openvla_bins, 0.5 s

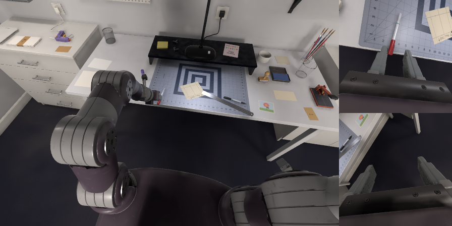R 459 227 606, 34 -8 94, 62 77 -16, 94. L -74 -88 910, 28 1 96, 96 3 -28, 37. Camera 786, 0 -56 -83

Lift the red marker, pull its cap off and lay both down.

128 128 128 128 128 128 255 136 117 150 151 120 177 92
